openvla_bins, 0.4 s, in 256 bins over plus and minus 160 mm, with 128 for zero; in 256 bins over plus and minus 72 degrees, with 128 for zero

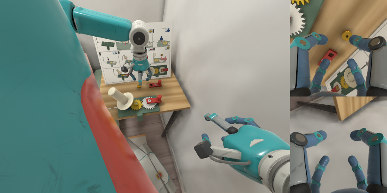R 187 85 249, 10 -7 99, 78 -61 -12, 56, tips 0 -35 123, 34 0 123, 0 34 123, -34 0 123. L -22 -94 515, -1 59 80, -100 -3 1, 51, tips 0 32 123, 33 0 123, 0 -32 123, -32 0 123. Base. Head 54 54. Camera 1206, 0 -59 -81

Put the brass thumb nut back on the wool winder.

128 128 128 128 128 128 114 128 128 128 128 128 128 128 128 128 128 128 128 121 127 144 128 123 122 104 128 128 128 128 128 128 128 128 128 128 128 128 128 128 128 128 128
